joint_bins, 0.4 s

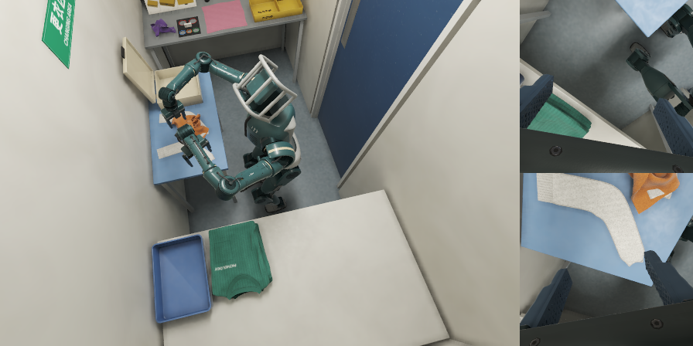R joints 110 37 -93 87 -76 95 -68, 511 -171 313, 7 4 -100, -87 -49 -8, 80. L joints 116 28 -90 96 116 -105 9, 413 103 357, -5 7 -100, -87 -49 1, 110. Torso joints 405. Base. Camera 229 752 1505, -7 -39 -92, -97 24 -3

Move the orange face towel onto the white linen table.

128 128 128 128 128 128 128 185 128 128 128 128 128 128 128 254 128 129 105 128
